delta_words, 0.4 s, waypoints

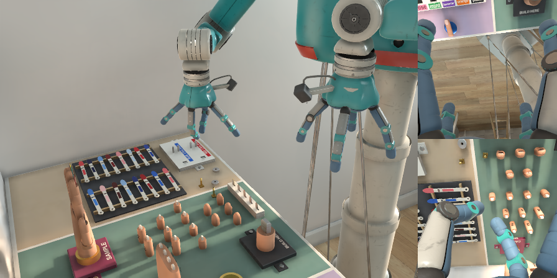R -42 465 909, -1 100 0, -39 -1 -92, 15, tips 0 -14 123, 96 0 109, 0 14 123, -96 0 109. L 213 350 620, 0 100 0, -90 0 44, 126, tips 0 73 123, 73 0 123, 0 -73 123, -73 0 123. Base. Camera 666, -2 47 88, 100 4 0

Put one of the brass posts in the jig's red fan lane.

R left 1 down 1 tipaway 0 open 1i500500500m500500500r500500500 L left 1 down 1 tipaway 0 B584499355
